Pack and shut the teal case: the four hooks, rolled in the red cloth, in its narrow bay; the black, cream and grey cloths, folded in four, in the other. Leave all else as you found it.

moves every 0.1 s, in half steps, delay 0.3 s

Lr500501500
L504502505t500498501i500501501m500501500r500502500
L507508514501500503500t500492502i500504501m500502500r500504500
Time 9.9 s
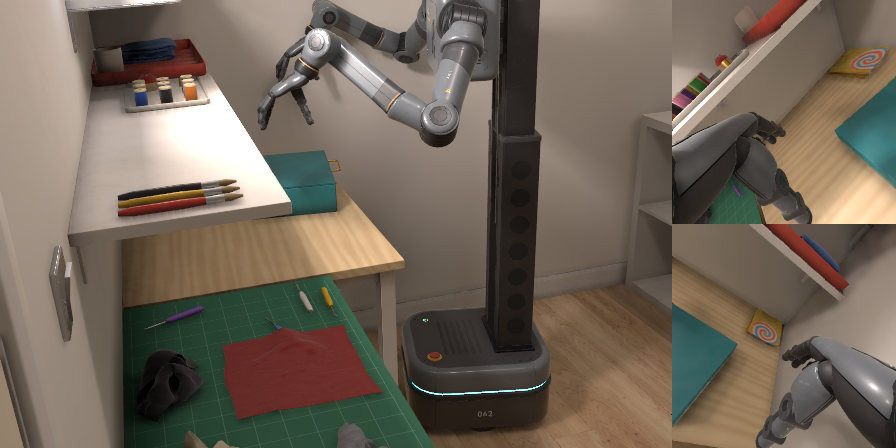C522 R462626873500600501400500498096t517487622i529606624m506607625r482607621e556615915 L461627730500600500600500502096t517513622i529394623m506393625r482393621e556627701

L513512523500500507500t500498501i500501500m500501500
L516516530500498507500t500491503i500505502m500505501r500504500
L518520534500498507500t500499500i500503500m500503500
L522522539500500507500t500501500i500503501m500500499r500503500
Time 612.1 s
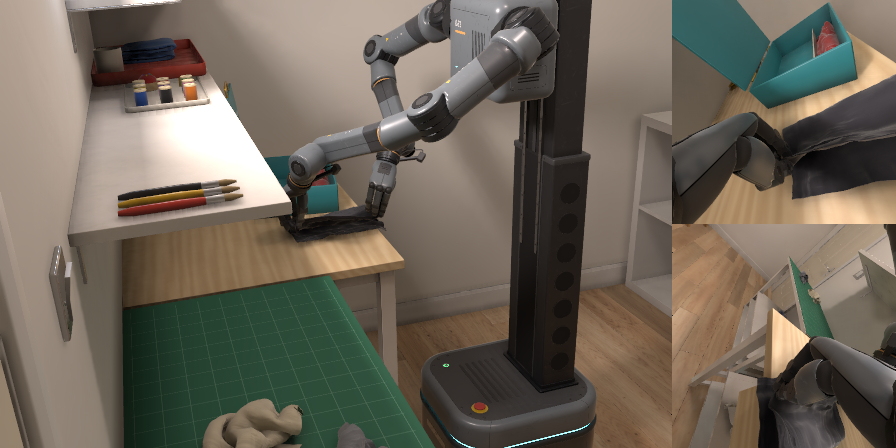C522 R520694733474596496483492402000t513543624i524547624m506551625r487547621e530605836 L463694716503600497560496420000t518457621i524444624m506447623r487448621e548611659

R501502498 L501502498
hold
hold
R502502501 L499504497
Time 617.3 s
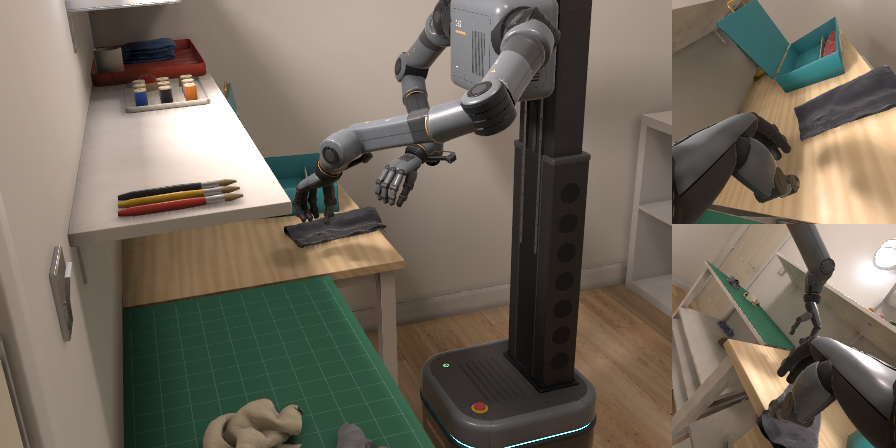C522 R530683727465589469445454430035t517521623i526573625m506573625r485573621e553619842 L480673678499600500569500428034t517478624i526428625m506428625r485428621e571599623

L501496498500500500500
R500500500
hold
hold
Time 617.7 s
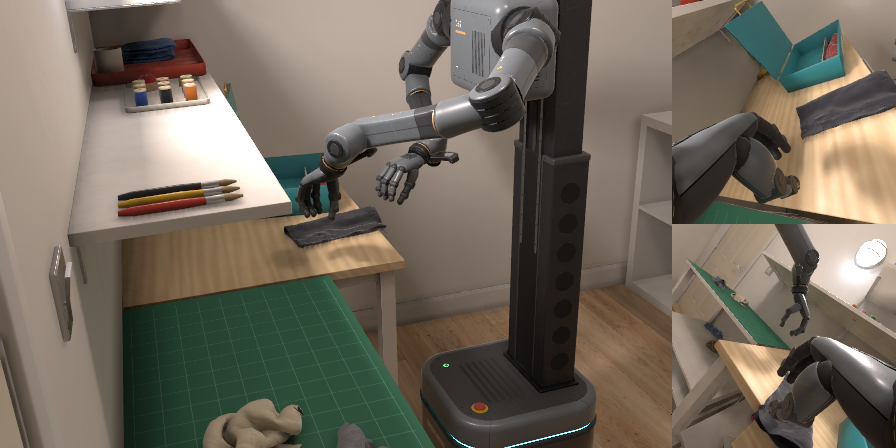C522 R530683730463587467441450436035t516521623i526573625m506573625r485573621e556618844 L482670676500600500571500429035t517479624i526428625m506428625r485427621e575596620

hold
R499508504497504505500t500499500i500501500m500501500r500501500
R499516512492508509500t500498500i500502500m500502500r500502500
R502520516489508509500
R501524517487510513500t500498500i500502500m500502500r500502500
R499530519486512514500
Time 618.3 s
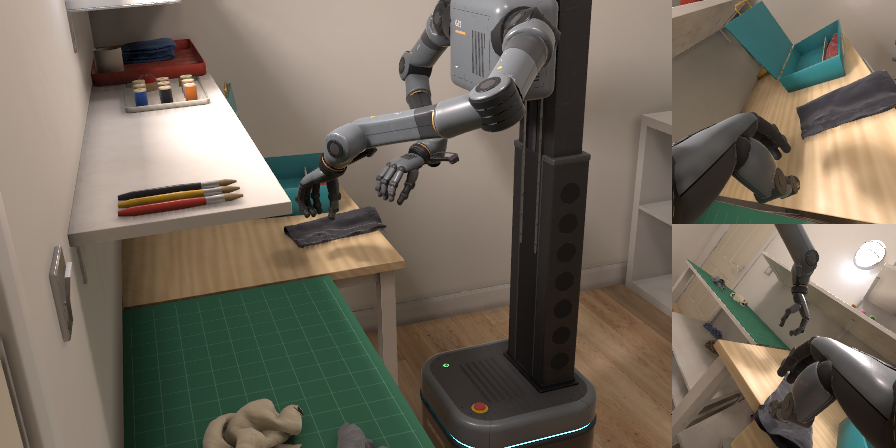C522 R530683731461586466441449437036t516521623i526573625m506573625r485573621e557619844 L482670676500600500571500429035t517479624i526428625m506428625r485427621e575596620

R498530521484512516500t500498500i500501500
R498530521484512516500i500501500m500501500r500501500
R498530518486512514500t500498500i500501500m500501500r500502500
R497528515487512513500i500501500m500501500
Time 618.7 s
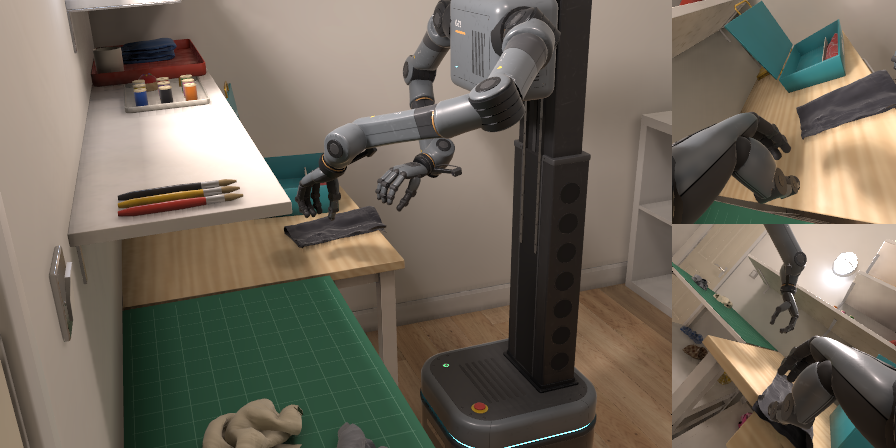C522 R529689734451578462442438448040t516519623i526575625m506575625r485576621e559622842 L482670676500600500571500429035t517479624i526428625m506428625r485427621e575596620

R496524514488510511500i500501500m500501500
R494522513491510511500i500501500m500501500
R493520510493510510500t501499500i500501500m500501500r500501500
R493518507495508511500i500501500m500501500
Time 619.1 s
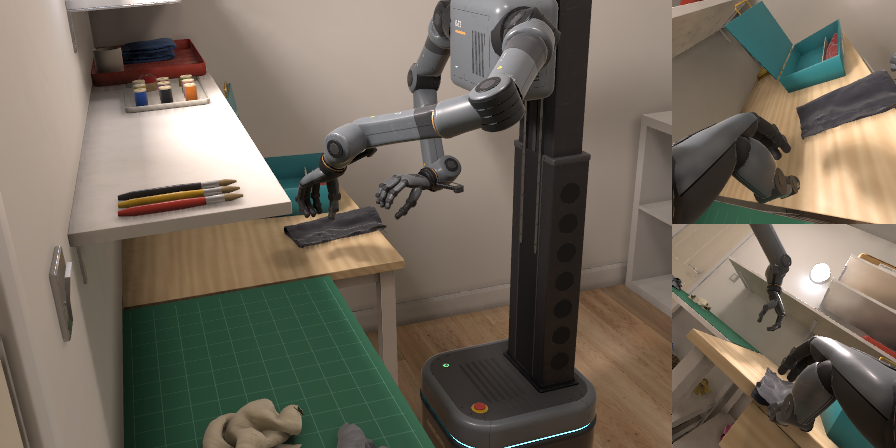C522 R528695738439567458445426461043t516517623i526576625m506576625r485577621e562628838 L482670676500600500571500429035t517479624i526428625m506428625r485427621e575596620

R490518508495508511500t500498500i500501500m500501500r500501500
R488518507496508509500i500501500
R488516507496508507500i500501500m500501500r500501500
R488510504497506505500i500501500
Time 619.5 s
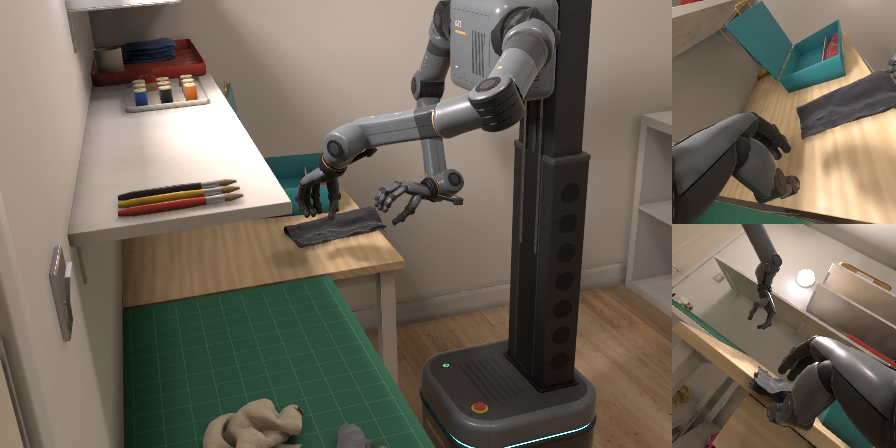C522 R526699740431559459449419470045t517516623i526577625m506578625r485578621e565632833 L482670676500600500571500429035t517479624i526428625m506428625r485427621e575596620

R487506501
R484502499
R481500497
R480498494
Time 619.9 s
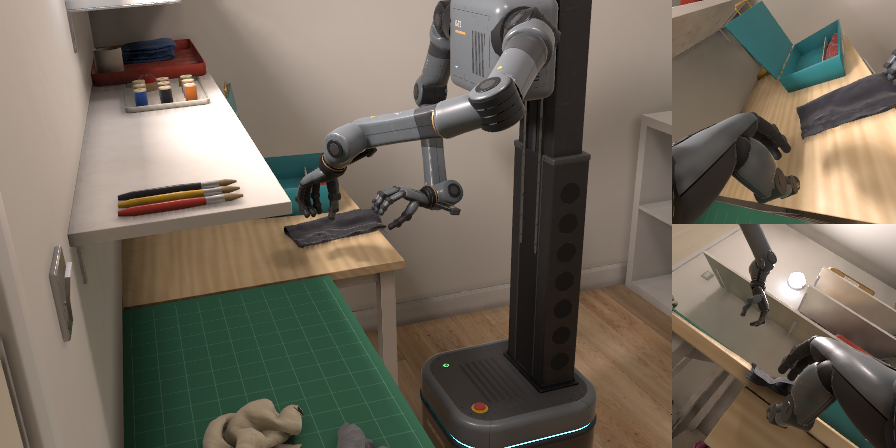C522 R524702742425554461452416475047t517515623i526578625m506579625r485579621e566636829 L482670676500600500571500429035t517479624i526428625m506428625r485427621e575596620

R481498489
R479498488
R481498489
R485498490
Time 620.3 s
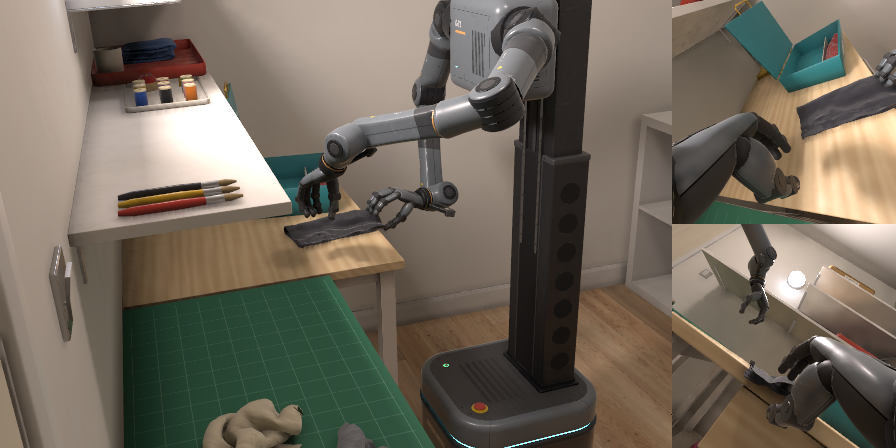C522 R520703741425554461453416475047t517515623i526579625m506579625r485579621e564636828 L482670676500600500571500429035t517479624i526428625m506428625r485427621e575596620

R489498491499500502500
R493498496
hold
hold
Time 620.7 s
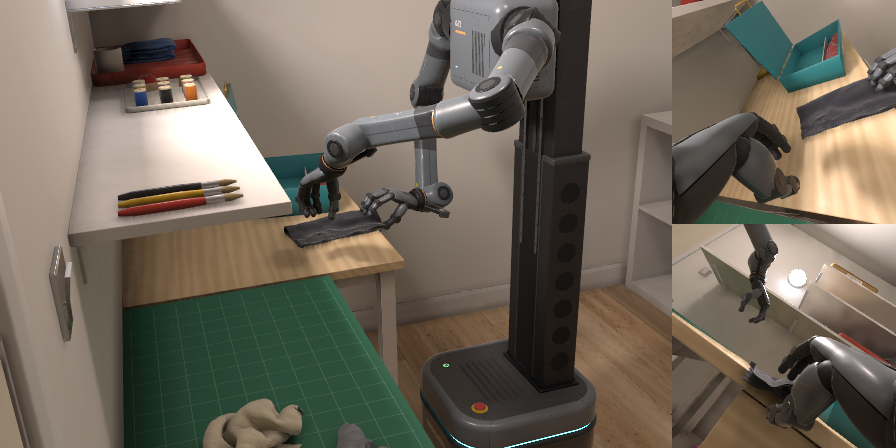C522 R515702739425554461452416475047t517515623i526579625m506579625r485579621e562636827 L482670676500600500571500429035t517479624i526428625m506428625r485427621e575596620

hold
Rt500502500i500499500m500499500r500498500
R503500499t501508500i500496500m500498500
Rt500502500i500499500m500499500r500498500
Rt500508499i500495499m500497499
Rt500499500i500499500m500499500r500496500
